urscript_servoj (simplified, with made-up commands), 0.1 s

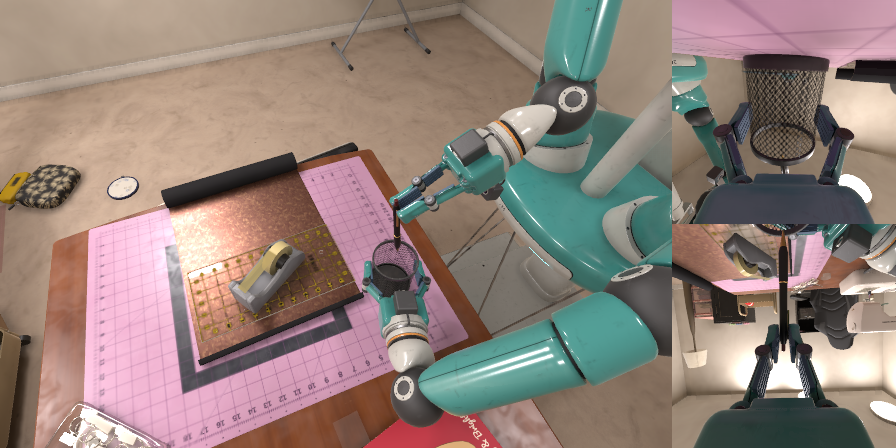R joints -39 30 118 -107 46 -57, 555 9 992, 86 -1 -51, 3 100 2, 12. L joints 6 73 58 47 88 49, 550 13 813, -33 -91 -24, 94 -34 0, 78. Torso joints 462. Camera 761 262 1383, -21 -54 -81, -93 36 0
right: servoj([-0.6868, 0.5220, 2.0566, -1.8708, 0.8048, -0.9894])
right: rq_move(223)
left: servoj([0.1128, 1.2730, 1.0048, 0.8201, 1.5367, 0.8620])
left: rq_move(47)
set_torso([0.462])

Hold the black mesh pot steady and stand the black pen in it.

right: servoj([-0.6983, 0.5376, 2.0627, -1.9100, 0.8198, -0.9706])
right: rq_move(239)
left: rq_move(56)
